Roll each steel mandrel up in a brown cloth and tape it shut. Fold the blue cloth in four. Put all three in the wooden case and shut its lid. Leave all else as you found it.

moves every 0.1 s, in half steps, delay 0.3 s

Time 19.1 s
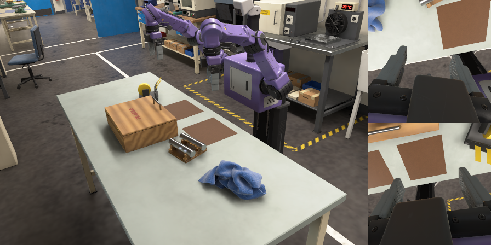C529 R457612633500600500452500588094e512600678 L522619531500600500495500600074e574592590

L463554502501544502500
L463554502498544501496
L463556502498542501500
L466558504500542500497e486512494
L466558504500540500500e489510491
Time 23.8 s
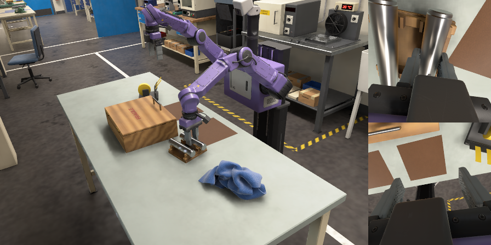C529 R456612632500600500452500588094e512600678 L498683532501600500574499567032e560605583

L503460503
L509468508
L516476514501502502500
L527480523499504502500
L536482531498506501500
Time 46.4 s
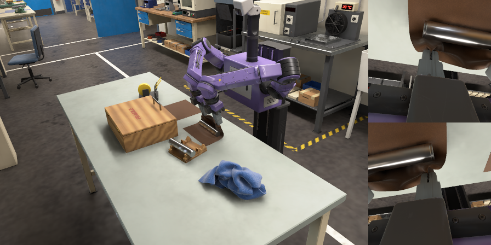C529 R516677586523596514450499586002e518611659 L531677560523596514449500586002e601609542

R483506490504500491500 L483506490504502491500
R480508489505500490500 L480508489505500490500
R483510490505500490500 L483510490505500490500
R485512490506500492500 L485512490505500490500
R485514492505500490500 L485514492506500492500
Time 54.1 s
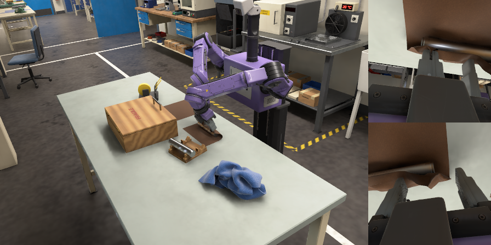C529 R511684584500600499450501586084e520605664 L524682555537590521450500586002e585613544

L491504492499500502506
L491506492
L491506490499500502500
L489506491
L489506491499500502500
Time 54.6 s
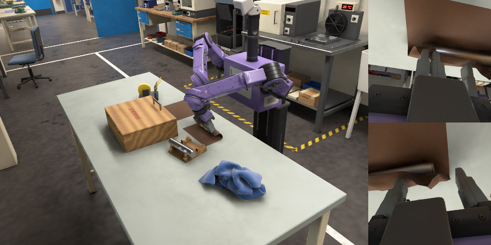C529 R511684584500600499450501586084e520605664 L522683554536591521449500586006e584614544

L489506491499500502500
L491506490499500502500
L491504490497500505500
L491502492497500505506e503508495
L491500492497500505500
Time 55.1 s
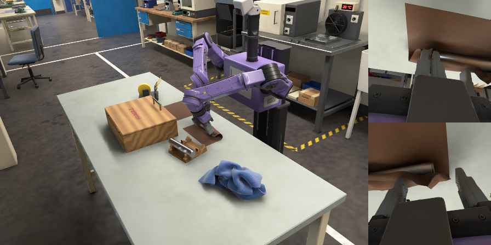C529 R511684584500600499450501586084e520605664 L520684552534592520449500586006e582615544

L493500491497500505511
L494498493497500505500
L495496495496500507507
L495494495496500507500
L496492495494500508500
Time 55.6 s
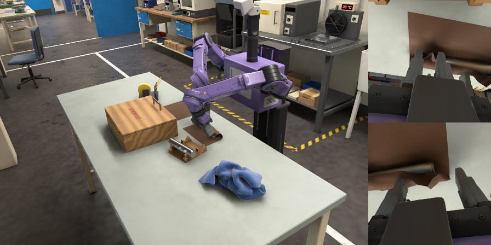C529 R511684584500600499450501586084e520605664 L518684550531593518449500586023e583616544

L499490498495500510500
L501486502493500512500
L505480503493500512500
L508476506492500515500
L510474505492500515500
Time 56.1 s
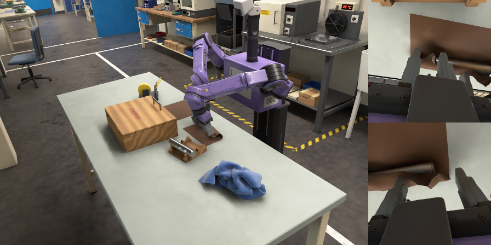C529 R511684584500600499450501586084e520605664 L518683549524596514449500586030e587614543

L509474508492500515500
L508478506493500512500
L505484505494500508500
hold
hold
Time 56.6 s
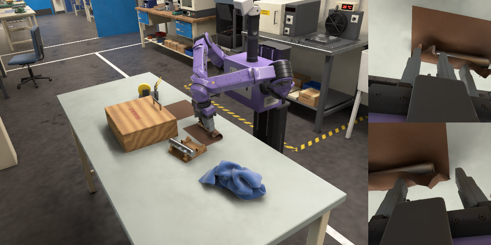C529 R511684584500600499450501586084e520605664 L519677551514599508449500586030e595611542

L500500500
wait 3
R498506501
R496506499
R495506497
R493506498
R493506496
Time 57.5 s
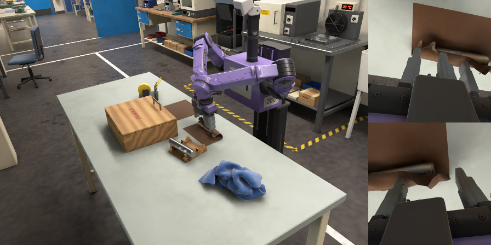C529 R511684584500600499450501586084e520605664 L520676551512599507449500586030e596610542

R490506495
R488506495
R488506493
R486506494
R486506494
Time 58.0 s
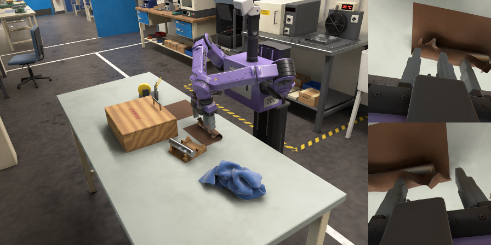C529 R510684583500600499450501586084e520606663 L520676551512599507449500586030e596610542

R486506494
R486506494
R485506492
R485506492
R486506494
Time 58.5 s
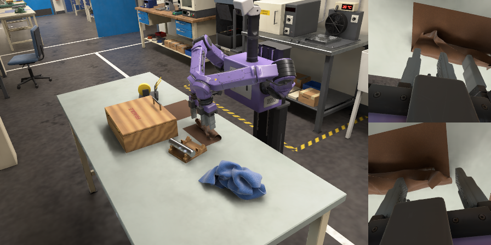C529 R507684581500600499450501586084e519608662 L520676551512599507449500586030e596610542

R488506495
R488506495
R490506495
R490506495
R493506496
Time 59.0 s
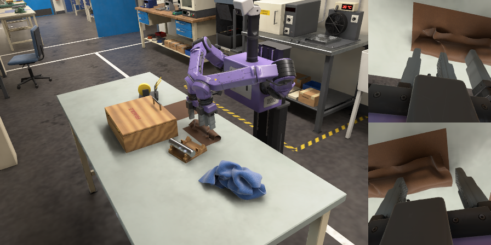C529 R504684579500600499450501586084e518610660 L520676551512599507449500586030e596610542

R495506497
hold
R498506501
hold
hold
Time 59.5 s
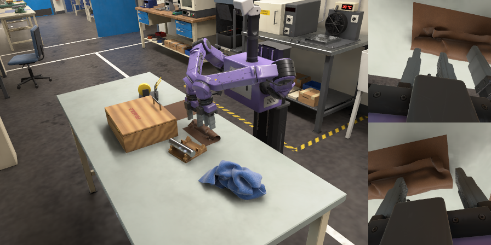C529 R502685578500600499450501587084e518611659 L520676551512599507449500586030e596610542

hold
hold
hold
hold
hold
hold
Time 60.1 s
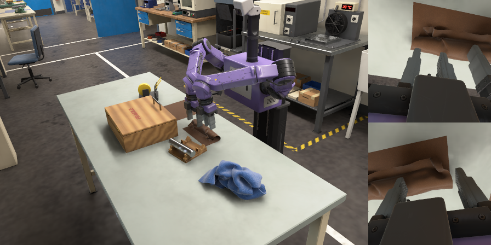C529 R502685578500600499450501587084e518612659 L520676551512599507449500586030e596610542

hold
hold
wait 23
L497502497501500502508
L493506496499500504527
L485510492498500507500
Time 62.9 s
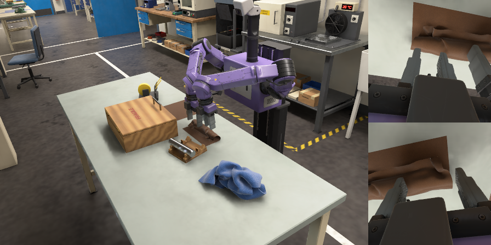C529 R502685578500600499450501587084e518612659 L520676551512599507449500586030e596610542

L480516489496500507518e495512491
L478520488494502508500
L475524486495502510508
L478524488495500510500
R501508502 L481524491495500510500
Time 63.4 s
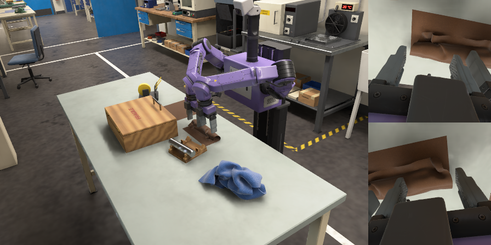C529 R502685578500600499450501587084e518611659 L517678549508600505449500586076e595612541

L486522494
R501506502 L490524495497500505500
L493526496
L493526496499500502500
L493526498499500502500
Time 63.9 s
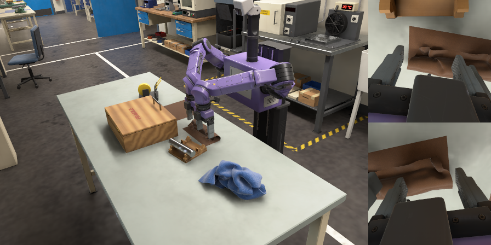C529 R502685578500600499450501587084e518611659 L513684548503600502450500586084e594614540

L493526498499500502500
L495524497499500502500
L495522497499500502500
L497516497e500512494
L498512499
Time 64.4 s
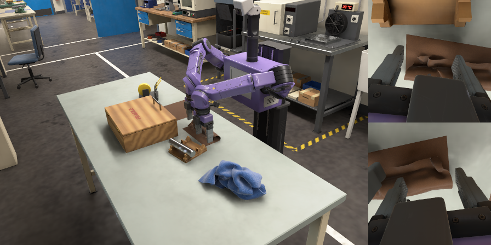C529 R502685578500600499450501587084e518611659 L512689547501600501450500586084e593616539

hold
hold
hold
hold
L500502500
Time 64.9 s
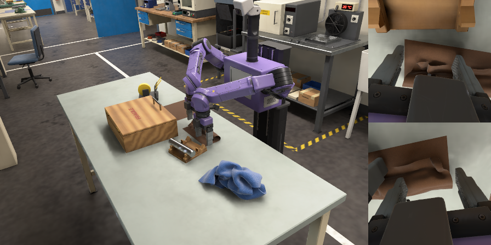C529 R502685578500600499450501587084e518611659 L512691547500600500450500586084e593617539

L500504500
hold
L500504500
L498504501
L498506501
L500506500
L500506500
hold
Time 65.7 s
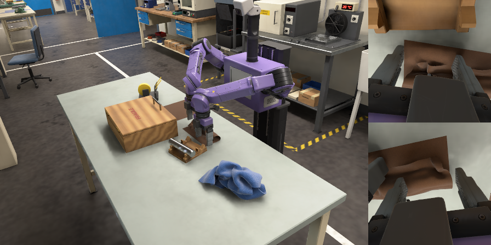C529 R502685578500600499450501587084e518611659 L511692547500600500450500586084e592617539

hold
R500502500
R501498502502498501500
R502496501
R502492501502498501500 L500504500
R509492504
R515494508
R522498512502500499500 L500502500
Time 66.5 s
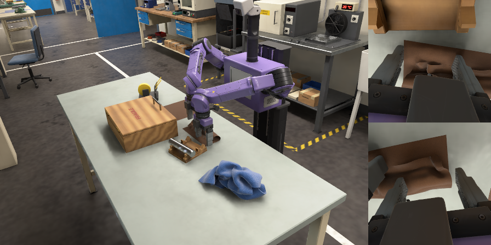C529 R502684579500600500449500586084e518611659 L511692547500600500450500586084e593617538

R523500514
R515502510
R508504506 L500504500
R503508503
R502510501
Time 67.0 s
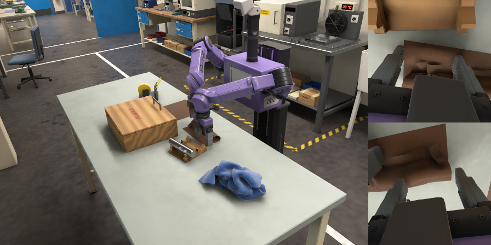C529 R506683581500600501449499586084e520608661 L511692547500600500450500586084e593617539

R501510502
R500508500
R500510500 L500502500
R498510499
R496508499 L499504498
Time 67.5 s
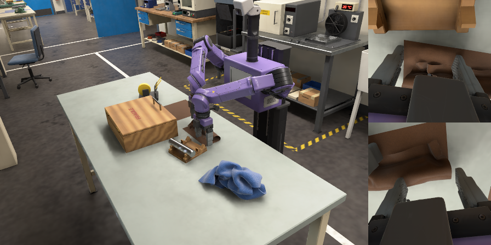C529 R507684581500600500449500586084e520608661 L511692547500600500450500586084e592617539

R493508498
R493508496
R490508495
R488508493
R486508494
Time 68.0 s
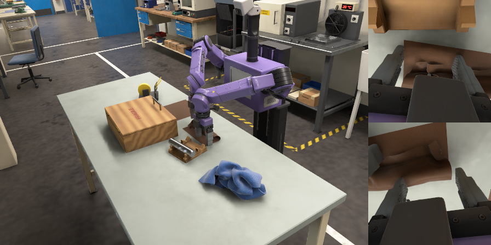C529 R506684581500600500449500586084e519608661 L512692547500600500450500586084e592617538

R485508492
R485508492
R486508494
R486508494
R488508495
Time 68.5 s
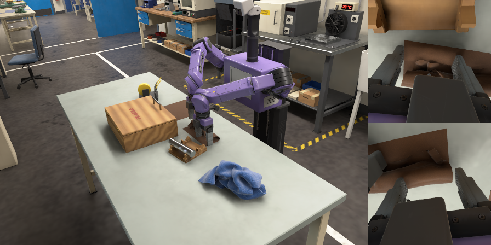C529 R504684579500600500449500586084e519610659 L511692547500600500450500586084e592617539

R490508495
R493508496
R493508498
hold
hold
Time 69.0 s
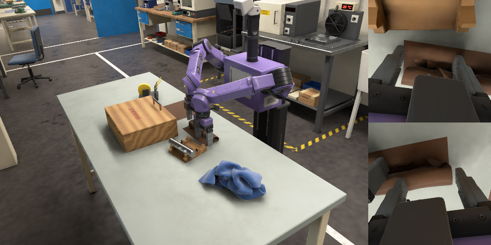C529 R501684578500600500449500586084e518612658 L512692547500600500450500586084e592617539

hold
R498508499e495508497 L497500497
R496508499503500503500e493510496 L495494495498500501500
R495508497e489512497 L490490493
R493508498e491514496 L487488491
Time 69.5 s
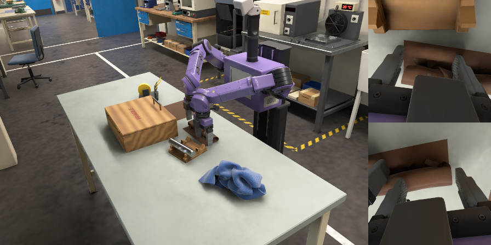C529 R501684578500600500449500586084e518613658 L511692547500600500450500586084e592617539

R493508498 L487486491
R491508496 L487486491
R490508495 L491482492
R490508495 L496478495
R490508495 L499472496
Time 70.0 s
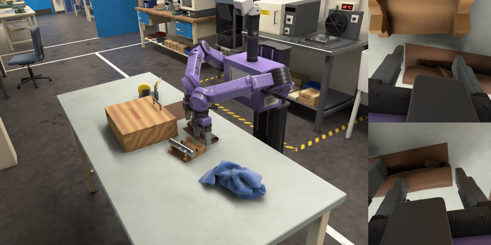C529 R500684577500600500449500586084e516615658 L509690545500600500450500586084e591617539

R491508496 L499468496
L499468496
R495508497 L499468498
L499474498
R498508501 L499480498
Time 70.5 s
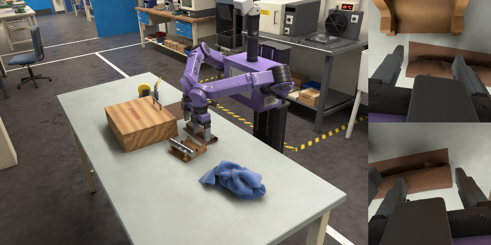C529 R498684576500600500449500586084e516617657 L509684544500600500450500586084e592615541

hold
hold
hold
hold
L505500503
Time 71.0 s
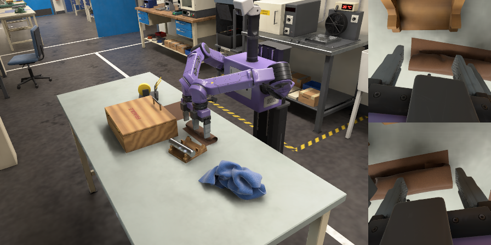C529 R497684575500600500449500586084e516617656 L509680544500600500450500586084e592613541

R501506502502500499500 L510502507
L519504515e517502493
L526504520e523502491
L530506525501500498500e524500491
L532506524
R500506500502500501500 L529508521
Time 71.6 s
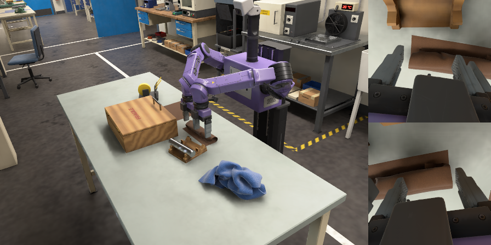C529 R497684575500600500449500586084e515617657 L511680546500600500450500586084e595613541

L523508516
L516510512
L508512506
R501506502502500501500 L505514503
L502516501
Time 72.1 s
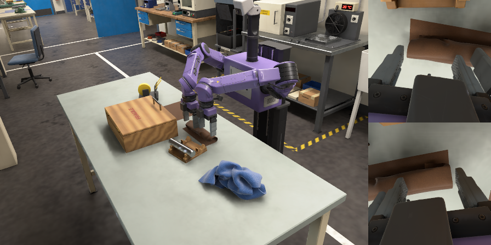C529 R497684575500600500450500586084e516617656 L517681550500600500450500586084e599613539

L502514501
L502510501
R499502502
R499498502 L500504500
R499488504 L498504499500500500500
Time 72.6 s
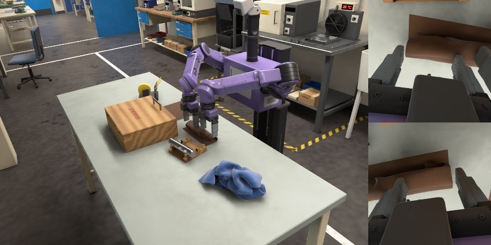C529 R497684576500600500450500586084e516617656 L518684551501600500450500586084e599613539

R500480508
R501472510 L498504499
R499470513 L498504499
R499470517501498502500 L495504497
R497472526501494502496 L495504495
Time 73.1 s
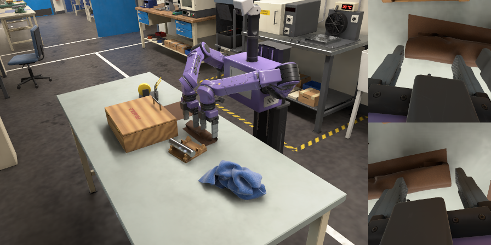C529 R497682576500600501450499586084e516615657 L518684551500600501450499586083e600614539

R492470538499490504500 L492504494
R487470549500484506496 L490504495
R482468561499480511500e488454566 L488504493
R480468570499474513495e487452577 L487504491
R479466579500470515500e485452587 L487504491
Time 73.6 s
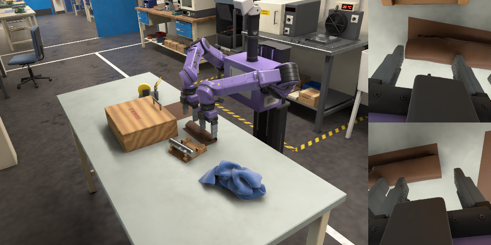C529 R497676582498600501446498584075e516608664 L517684550500600501450499586084e598614539

R477466586500468515494 L487504491
R472468593501466516500 L485504490
R471468596501464516495 L485504490
R470470598501464516500 L485504490
R470472598501464518495e490482611 L487504491
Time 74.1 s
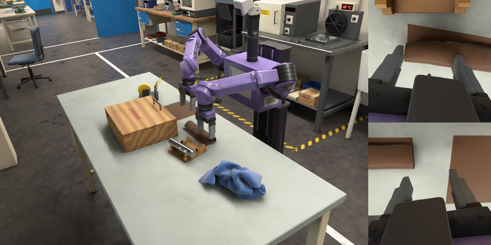C529 R492669598488599498431493572064e513598683 L514684549500600501450499586084e596614540

R469474596503466518500e490492609 L487504491
R468476592502468516496 L487504491
R467480588504470515500 L487504491
R468484584506474515496 L490504493
R469488580508476514500 L490504495
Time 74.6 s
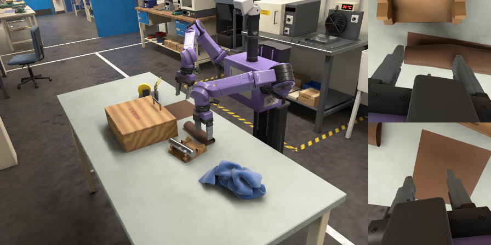C529 R486663619476597493416483551050e511594707 L511684547500600501450499586084e593614540

R468490576508478512497e493522579 L493504496
R466492578508480514500e482538582 L495504495
R463492581511480516496e478548583 L495504497
R461494584511482518500e476560584
R460492584513480517497e482564582
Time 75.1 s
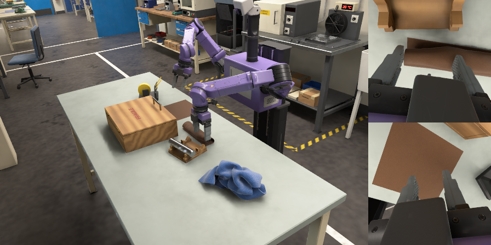C529 R479659636467594490410472534043e510598726 L509684546500600501450499586084e591614541

R460492586514482519500e483572580
R458492587514482519496e491572577
R458494585514484519500e496572572
R459494582514484519500e498576567
R462494577514484519500e503576562
